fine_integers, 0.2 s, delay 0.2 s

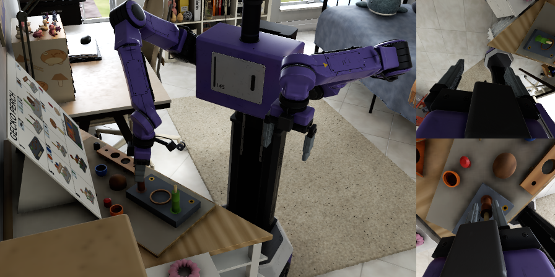R 528 -144 106, 9 -12 -99, -80 -60 0, 31. L 492 310 366, -3 0 -100, -1 -100 0, 94. Base. Camera 1390 582 1006, -72 -40 -56, -51 86 3
52834,-14447,10635,27442,-13662,2004,3108,49195,30953,36650,31405,-169,-421,9400,0,0,0

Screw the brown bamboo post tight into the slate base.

52611,-14115,10167,30998,-5076,-9,3108,49143,31024,36632,31411,-167,-423,9400,1,-4,-1
